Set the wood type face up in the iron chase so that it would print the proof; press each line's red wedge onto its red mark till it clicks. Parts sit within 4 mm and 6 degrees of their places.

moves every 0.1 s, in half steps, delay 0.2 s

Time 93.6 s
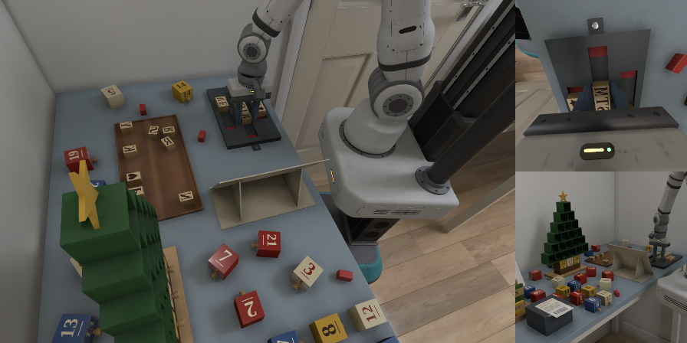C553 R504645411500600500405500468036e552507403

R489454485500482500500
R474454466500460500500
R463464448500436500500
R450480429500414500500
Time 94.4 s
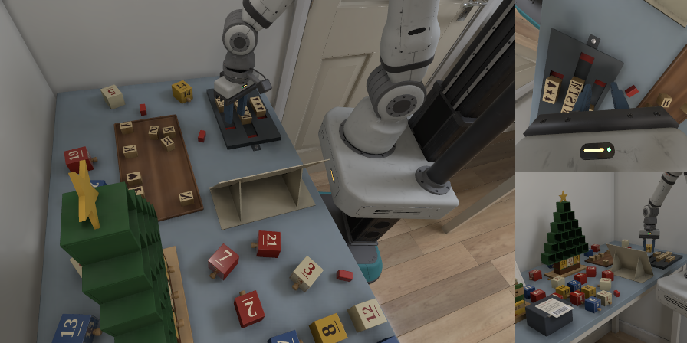C553 R492634395500600500448500415036e553506395

R439500412498392500500
R439500414498392500500
R439500414500392500500
R439500412500394500500
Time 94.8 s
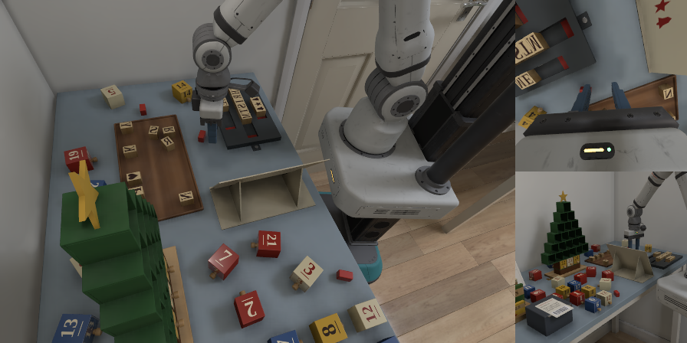C553 R480634377500600500520500402039e544511388

R439500412498394500500
R437500412498392500500
R437500414498392502500
R439506412500394502500
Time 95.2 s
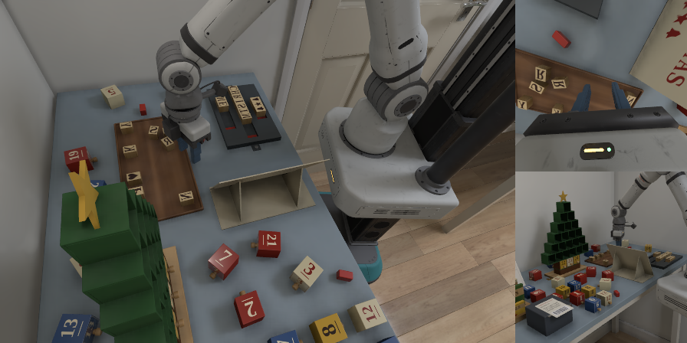C553 R467634360501600500581499442039e535518379

R439510412500400500500
R441518415500416500500
R444524423498436500500
R457522442498462502500
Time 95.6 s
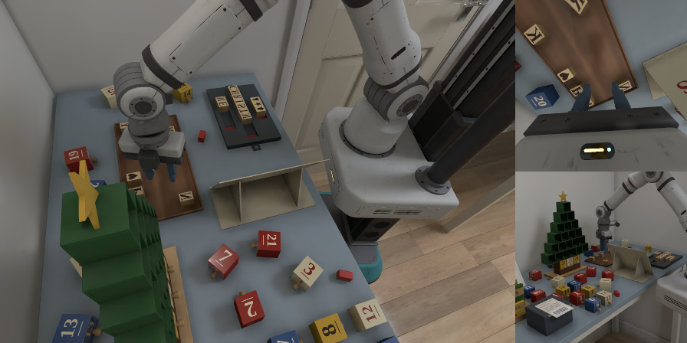C553 R455635342501600501599499510039e526528370

R470516460498482502500
R485508481
hold
R500500500500500500500
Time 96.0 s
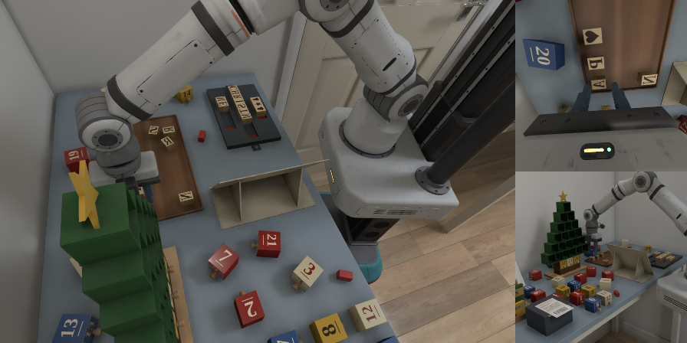C553 R447639331500600500594500534039e521536365

hold
hold
R502510502
R504522502
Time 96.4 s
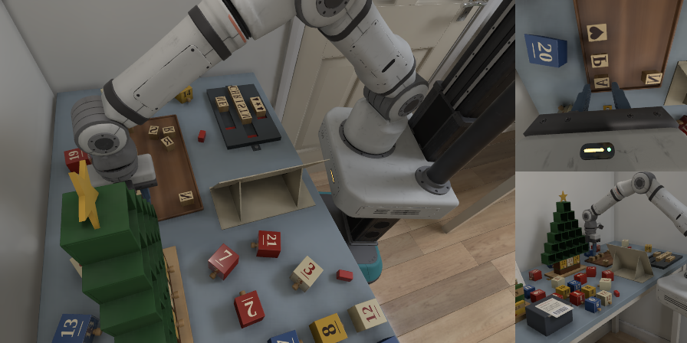C553 R446639331500600500594500534039e520536364

R504528502
R500526500
R500516500
R500510500500500500461
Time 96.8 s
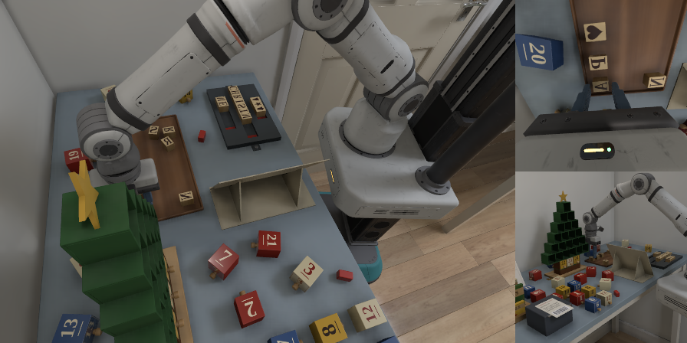C553 R447644331500600500594500534039e519538364

hold
hold
hold
hold
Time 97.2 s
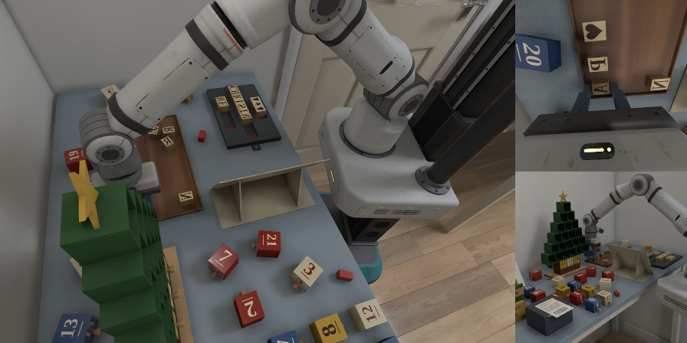C553 R447645331500600500594499534030e519538364

hold
R500498500
R500492500
R500482500
R500466500
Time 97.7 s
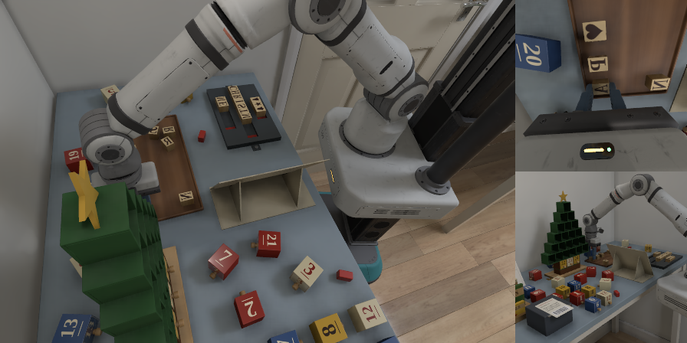C553 R447645331500600500594499534029e519538364

R502452502
R513446515
R526448532
R545460557
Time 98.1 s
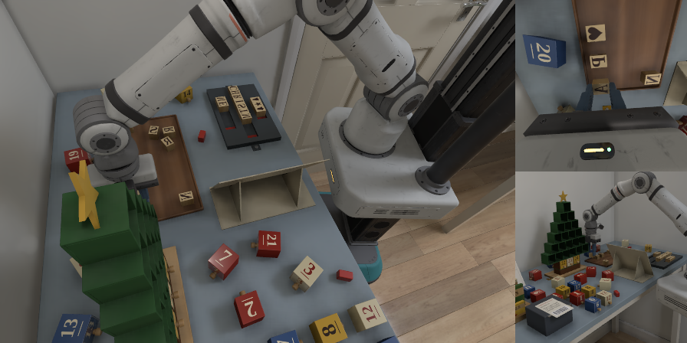C553 R448637332500600500594500534029e522534366

R562476578
R575490592
R579496601500502500500
R580498603
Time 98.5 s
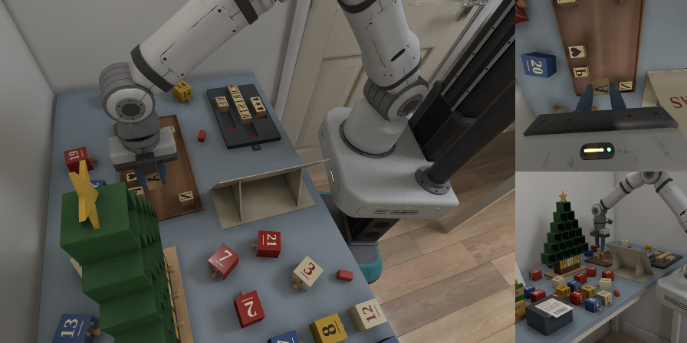C553 R459631346500600500594500534029e532522374

R582498603
R582498603
R582500603
R580500603502502498500
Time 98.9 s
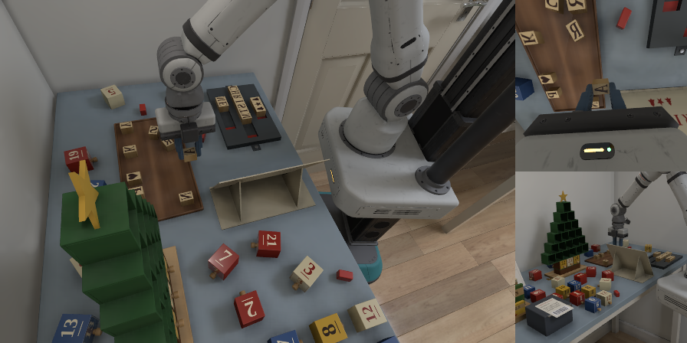C553 R475631367500600499594501533029e544512385

R580500603
R580504603
R579512601
R573520590
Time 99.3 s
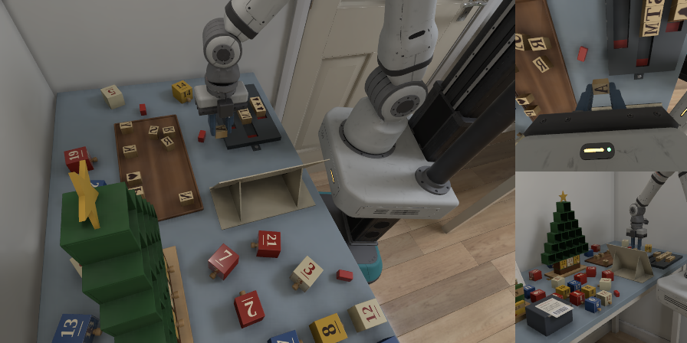C553 R492631387500600500595500532029e555505394

R562526578
R545524557
R528516538
R513508519
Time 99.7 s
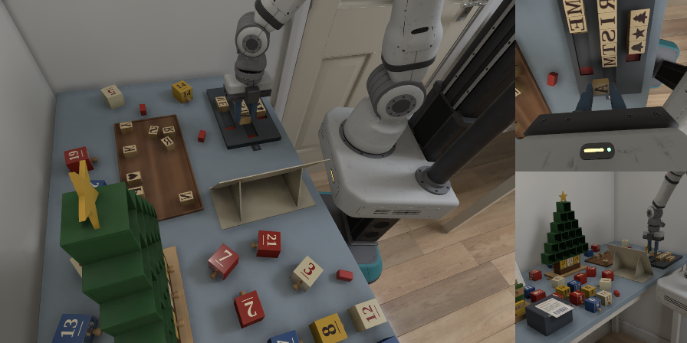C553 R504636403500600500595500532029e561504399

hold
hold
hold
hold
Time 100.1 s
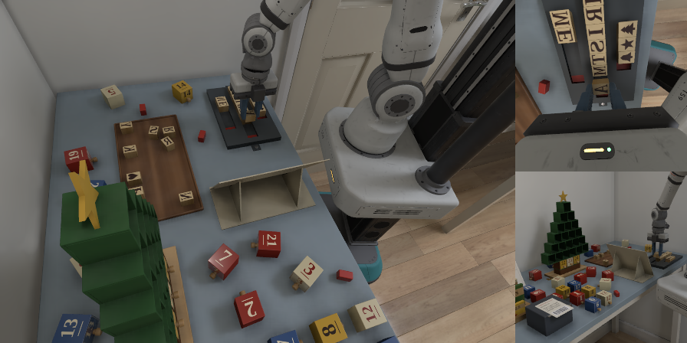C553 R506637406500600500595500532029e561504400

R500510500
R500522500500502500500
R500528500
R500526500
R500520500
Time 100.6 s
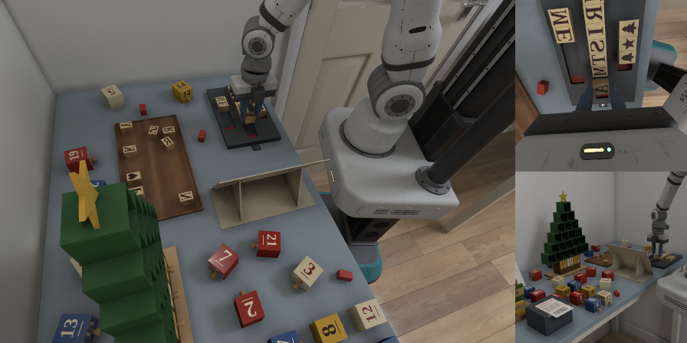C553 R506640406501600500595499532029e557505400

R500518500
R500512502
R498508506
hold
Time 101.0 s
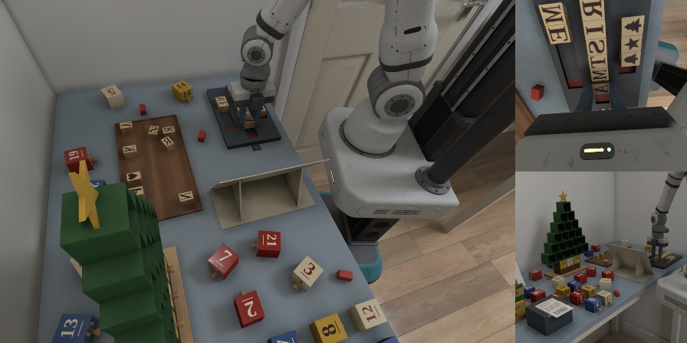C553 R506644406500600500595499531029e554506401

R500502502
hold
hold
hold
R500500500500500500510
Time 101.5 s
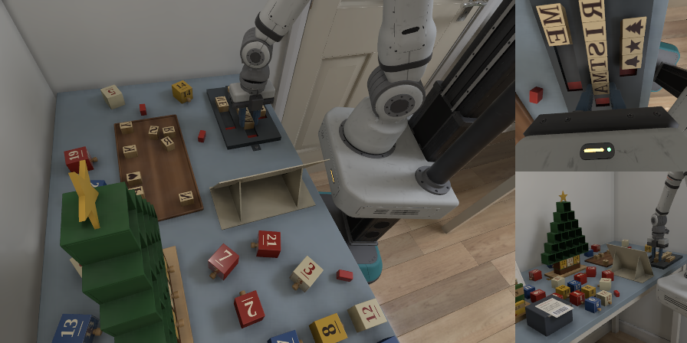C553 R506645406500600500595500531029e553506401

R500500500500500500507
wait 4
R500496500
R500488500
R498474500500502500500
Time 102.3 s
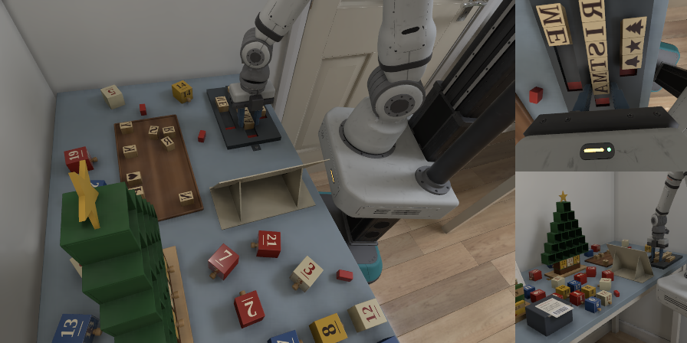C553 R506645406500600500595500531036e553506401

R492462500500506500500
R476456495500522500500
R455458489500542500500
R429468482500562500500
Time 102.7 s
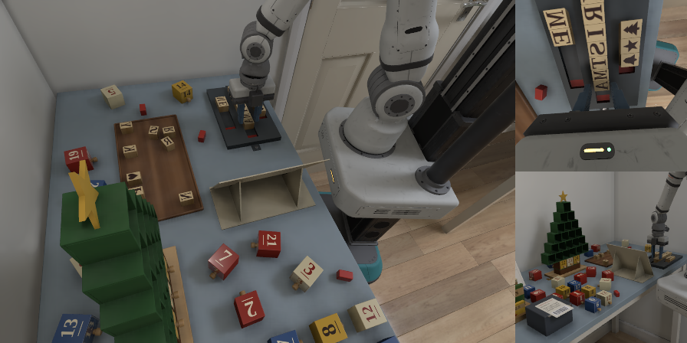C553 R505639406500600500596500528036e558504400

R409482479500582500500
R397494476500594500503
R391500474500598500500
R391500474500600502500
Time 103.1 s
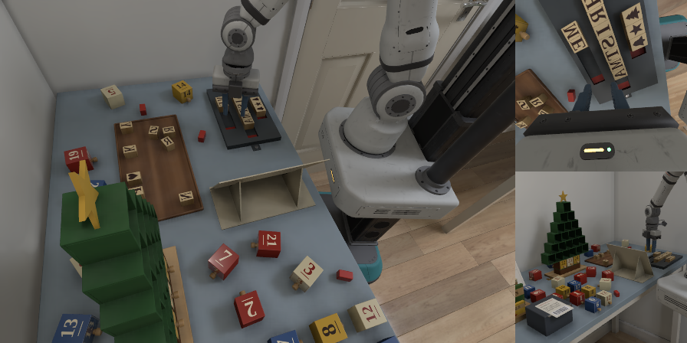C553 R490634403500600500598500482036e550507399

R391500474500600502500
R393504474500600502500
R391510474500598500500
R395516474500590502500
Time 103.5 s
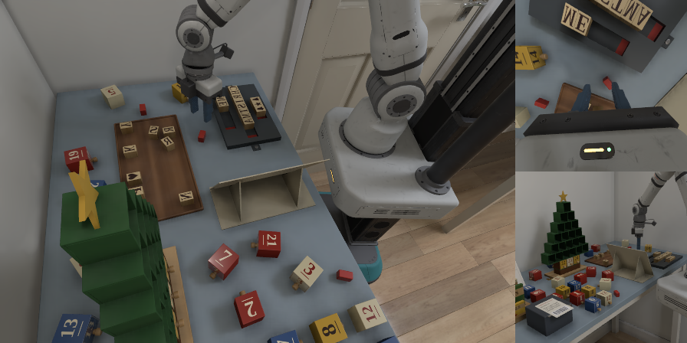C553 R468634397500600500564500423039e536515397

R403522479500574502500
R423522482500552502500
R447518487498530502500
R470510492500512502500
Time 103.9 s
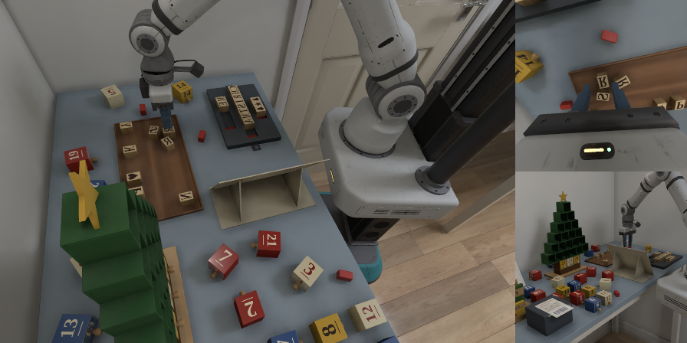C553 R448637393501600500511500401039e522526394

R488504497
R498502500500500500500
hold
hold
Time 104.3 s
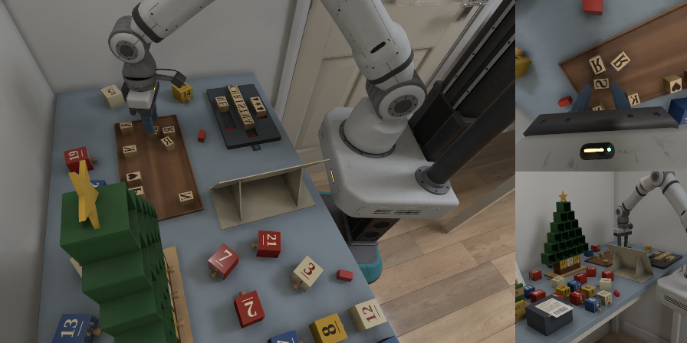C553 R442639391500600500503500400039e519529394

R500498500
hold
hold
R500498500
hold
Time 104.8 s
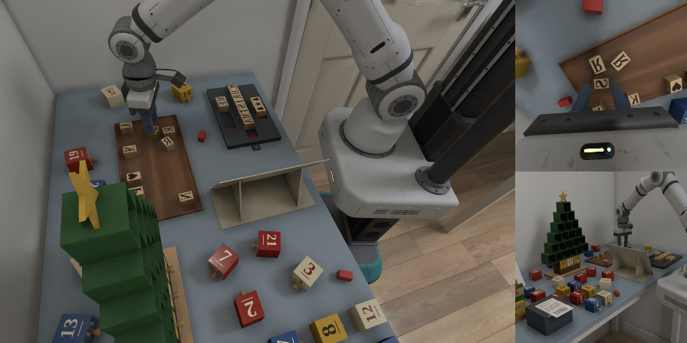C553 R442639391500600500503500400039e519529394

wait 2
R500510500
R498522498
R498528498500502500500
R498524500
R502516500
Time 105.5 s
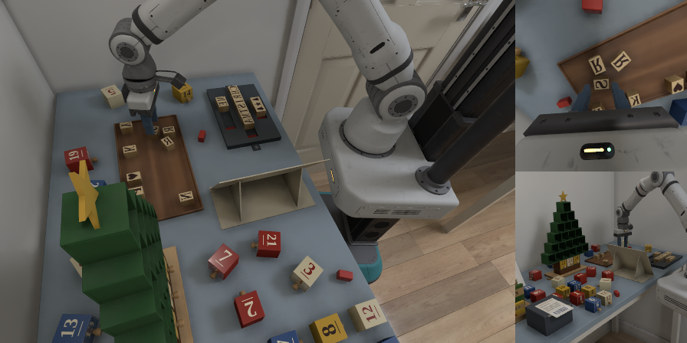C553 R442642391500600500502500400039e518531394

R502510500500500500461
R500504500
hold
hold
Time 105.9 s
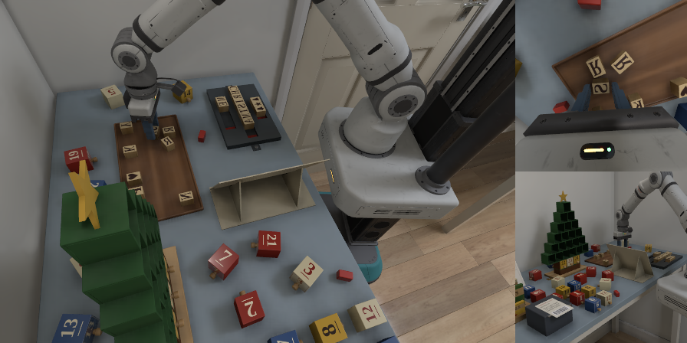C553 R442645391500600500502500400039e517532394

hold
hold
hold
R500492500
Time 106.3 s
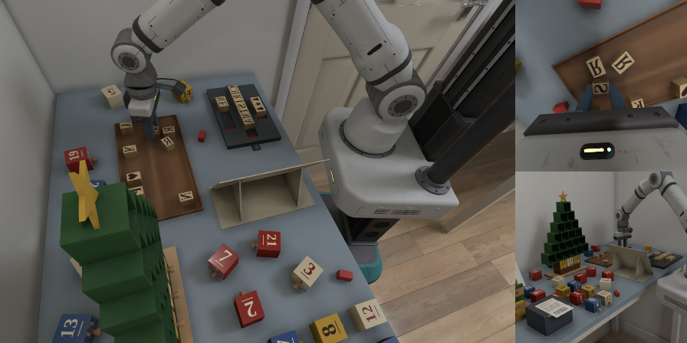C553 R442645391500600500502500400029e517532394

R502480500
R502462500500498500500
R506448500500494500500
R522444503500480500500
R544450506500462500500
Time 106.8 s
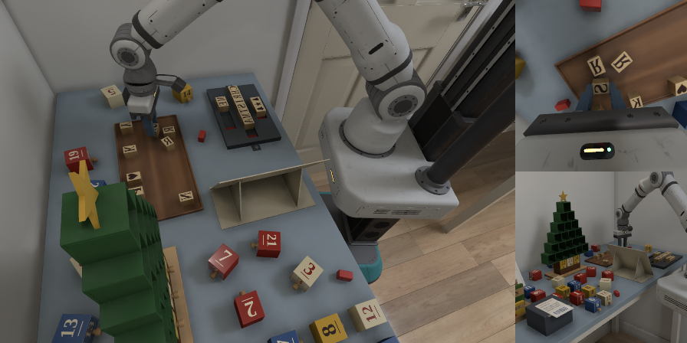C553 R442640391500600500503500400029e520529394

R574464510500436500500
R595480513500416500500
R613492516500402498500
R617496517500398498500
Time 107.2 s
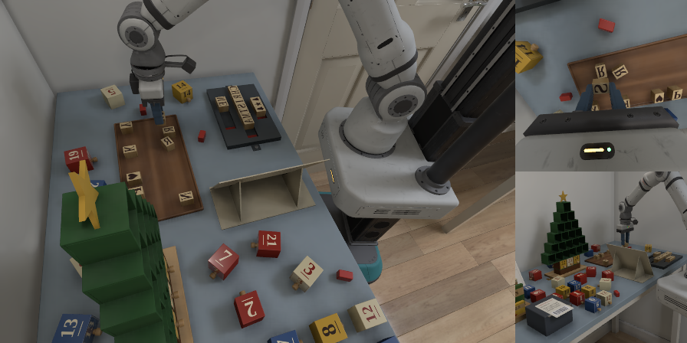C553 R452631393500600500535500406029e531519395

R619498517500394498500
R619500517500394500500
R619504517500394500500
R619510517500398498500
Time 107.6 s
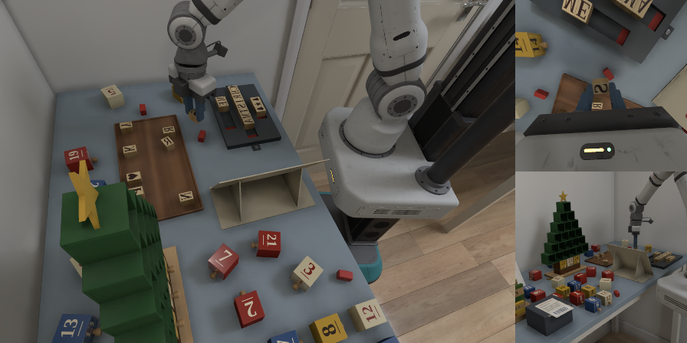C553 R476631396500600500588500452029e547509397

R611520514500412498500
R599526514500430498500
R576524510500454500500
R550516507500476500500
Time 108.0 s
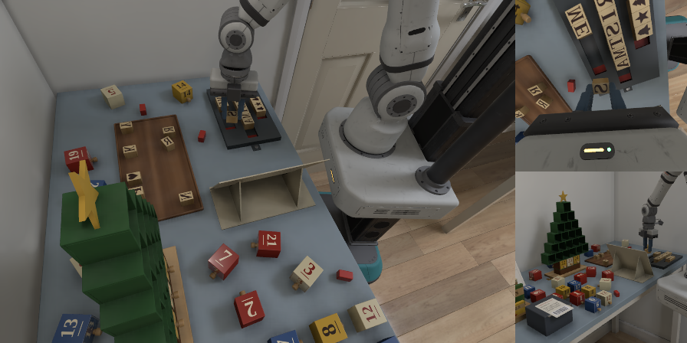C553 R499634399500600500599500516029e560504398

R524508503
R508504502502498498500
hold
R498500500500500500500
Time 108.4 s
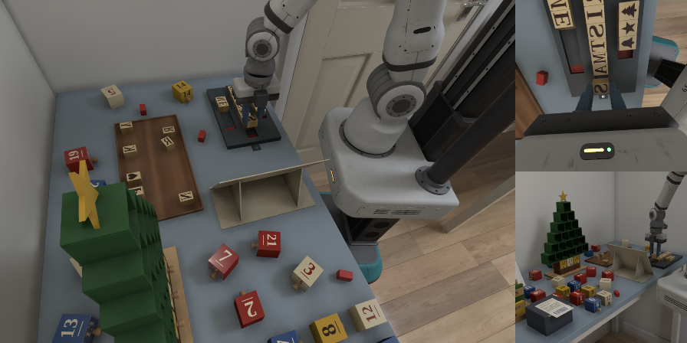C553 R508637400500600500595500531029e562503398

hold
R500498500
hold
R500506500
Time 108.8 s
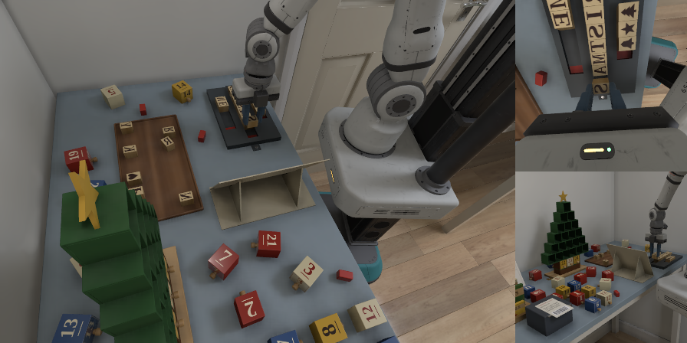C553 R508637400500600500595500531029e562503398

R500518500
R500526500
R500526500
R502522500
